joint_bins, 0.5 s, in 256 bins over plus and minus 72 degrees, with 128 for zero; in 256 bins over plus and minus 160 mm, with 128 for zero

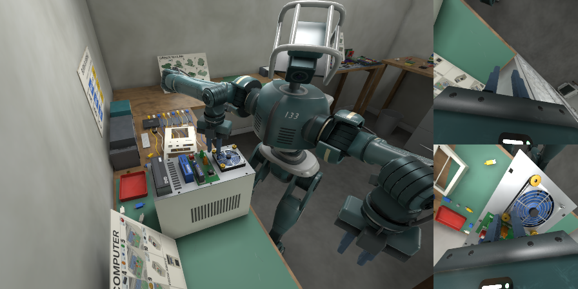R joints 108 35 -83 119 -69 97 -120, 340 -94 274, 0 1 -100, -44 90 0, 23. L joints 127 70 -103 99 106 -110 38, 400 390 326, 0 0 -100, -14 99 0, 27. Torso joints 338. Base. Camera 754 350 759, -55 -57 -60, -73 68 2

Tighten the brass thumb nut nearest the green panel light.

132 128 124 128 130 125 162 19 128 128 128 128 128 128 128 62 128 128 128 128
